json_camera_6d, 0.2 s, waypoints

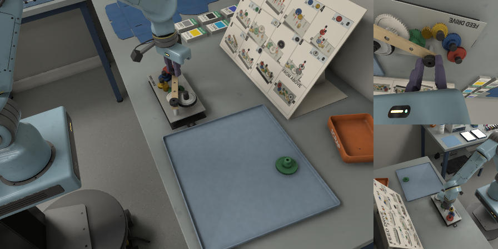R -46 -166 853, 12 67 73, -70 -46 54, 23. Base. Camera 589, -12 -67 -73
{"arm": {"position": [-0.046, -0.166, 0.853], "rotation": [-0.706, 0.574, -0.416, -0.699, -0.465, 0.544], "gripper": 0.023}, "base": [0.000, 0.000, 0.000]}

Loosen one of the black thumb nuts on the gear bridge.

{"arm": {"position": [-0.047, -0.162, 0.848], "rotation": [-0.286, 0.730, -0.621, -0.950, -0.131, 0.284], "gripper": 0.014}, "base": [0.000, 0.000, 0.000]}
